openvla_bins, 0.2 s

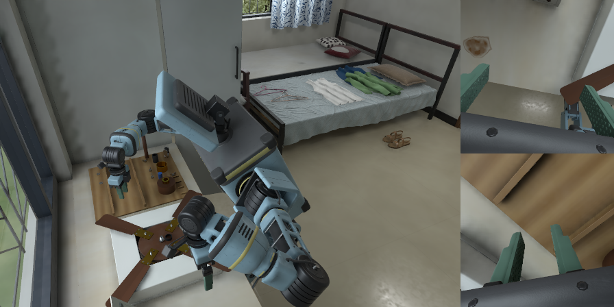R -477 176 1465, 0 81 58, 13 -58 81, 33. L -81 317 910, 0 81 58, -39 -54 75, 110. Base. Camera 1089, 0 -82 -58

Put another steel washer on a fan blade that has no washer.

97 116 157 128 124 124 77 128 128 128 128 128 128 255 128 128 128
